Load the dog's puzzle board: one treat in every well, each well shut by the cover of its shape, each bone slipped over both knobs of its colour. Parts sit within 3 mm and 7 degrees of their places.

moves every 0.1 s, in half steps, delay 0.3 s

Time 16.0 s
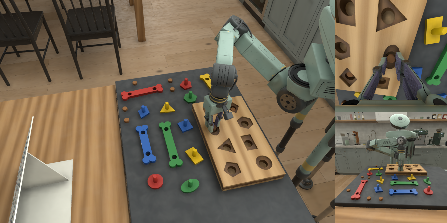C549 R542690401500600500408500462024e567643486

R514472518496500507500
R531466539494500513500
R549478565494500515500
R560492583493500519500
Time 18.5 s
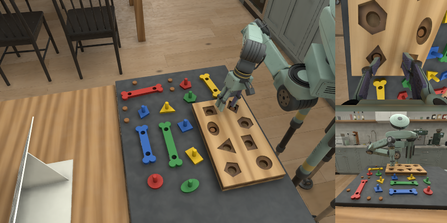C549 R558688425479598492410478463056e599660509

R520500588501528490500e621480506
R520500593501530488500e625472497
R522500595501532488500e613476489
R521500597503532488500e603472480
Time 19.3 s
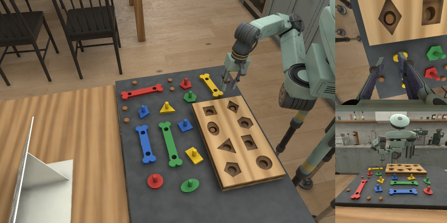C549 R565688455490599497401490495032e639652510

R513500558504518493500e526486486
R508500533e512498495
R503500513
R499500504
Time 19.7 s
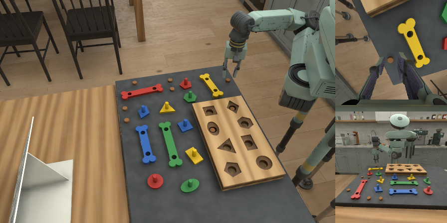C549 R569688474498600499402499518032e653648505

hold
hold
hold
hold
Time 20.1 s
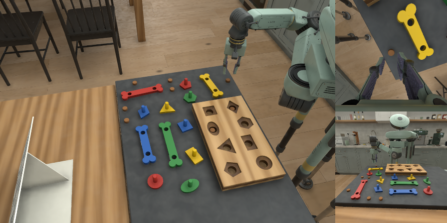C549 R570688479500600500402500521032e654648504

R500520500
R500540500
R500548500
R501546498
R502532499
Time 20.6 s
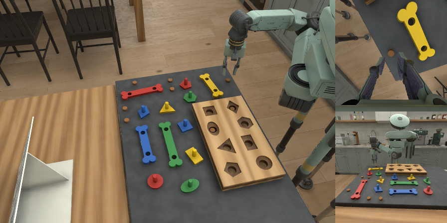C549 R570691479500600500402500521032e654648504

R502514501
hold
hold
R498500499500500500486
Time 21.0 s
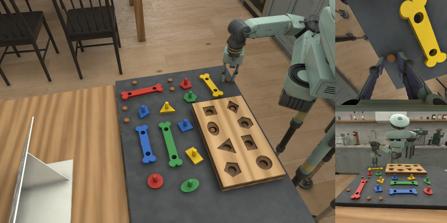C549 R570699479500600500402500521032e655653506

hold
hold
hold
hold
hold
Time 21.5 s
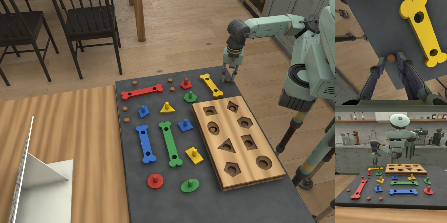C549 R570699479500600500402500521027e655653506

R500496500
R499476498
R495454488
R481446464
R469450438
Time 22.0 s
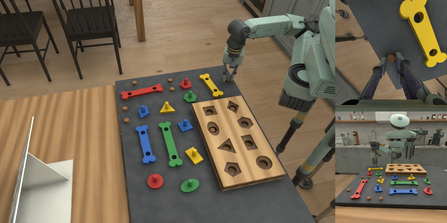C549 R570699479500600500402500521021e655653506

R459468421e433442496
R455488413e416464504
R454498411e400484510
R454500411e398484503
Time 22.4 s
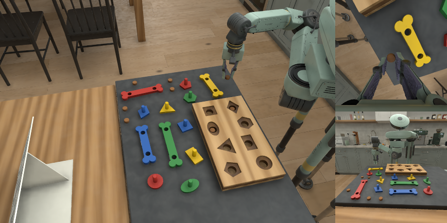C549 R566688471500600500402500521021e648645505

R456500411e390492499
R454500409e376508498
R454502411e379508488
R455504413e386506477
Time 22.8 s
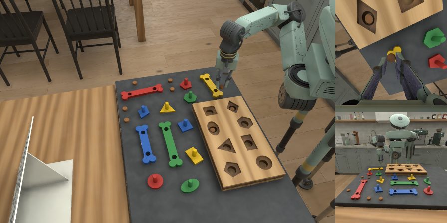C549 R556686452500600501402500521021e627638506

R460508425e401512475
R469514440e427508478
R484516467
R494514490
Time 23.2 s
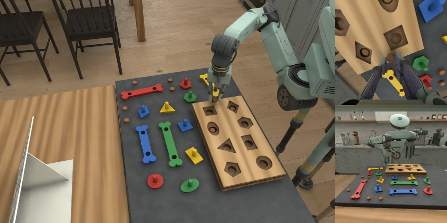C549 R546686432501600501402500521021e600638503

R499512502
R499506502
hold
R500502500
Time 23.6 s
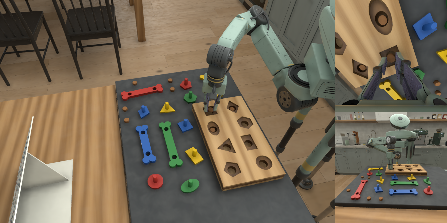C549 R542690423500600501402500521021e590639499

hold
hold
R500498500500502500507
hold
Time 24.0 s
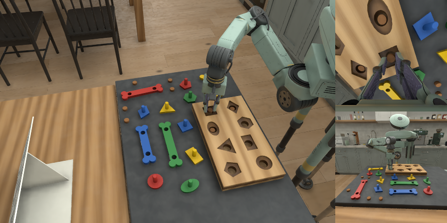C549 R542691424500600500402500521021e590640499

R500500500500500500500
hold
R499498502500500500504
R491486512
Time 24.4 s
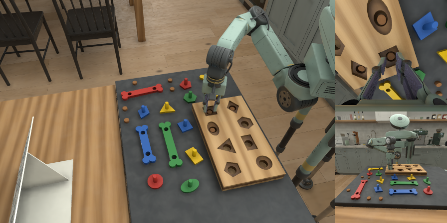C549 R542690424500600500402500522027e590640499

R476476527
R454480548
R439490564
R433496571
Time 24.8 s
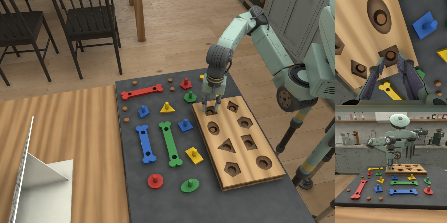C549 R541689425500600500402500522032e590640499

R430498574
R430500574
R431502572
R431502572
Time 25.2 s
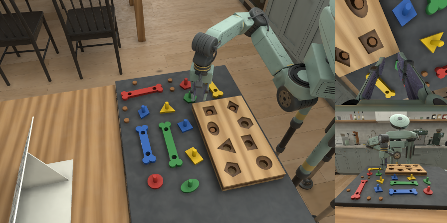C549 R529686437500600500402500522032e591643501

R431502572
R440504560
R454506548
R474506528
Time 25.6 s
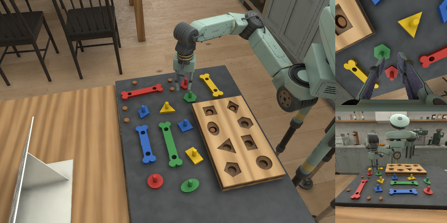C549 R514686453501600499402501522032e588646501

R489504509
hold
hold
hold
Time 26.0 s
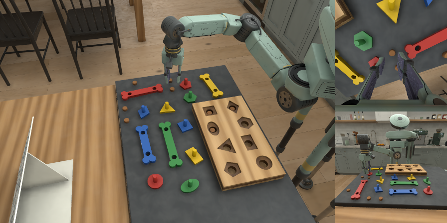C549 R504687464501600499402501522032e584648500

R500518500
R500540500
R500550500
R498546499
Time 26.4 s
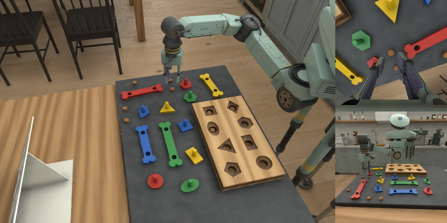C549 R504688464500600500402500522032e584648500

R500530500
R500514500
R500504500
hold
